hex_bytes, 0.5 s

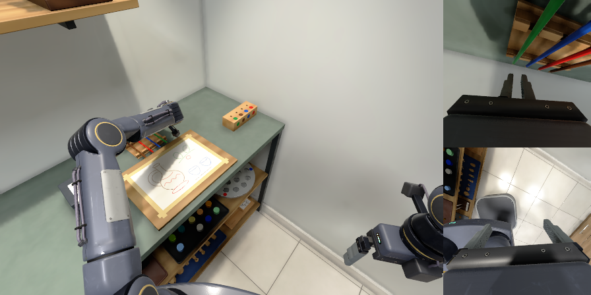R 320 463 127, 0 100 0, 98 0 -20, 110. L -333 565 709, -70 56 44, -49 8 -87, 16. Base. Camera 628, 0 71 71, 100 0 0

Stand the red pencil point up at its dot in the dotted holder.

8008008008008008000008B9A6B3F33DAA6F4A8DAB800800800
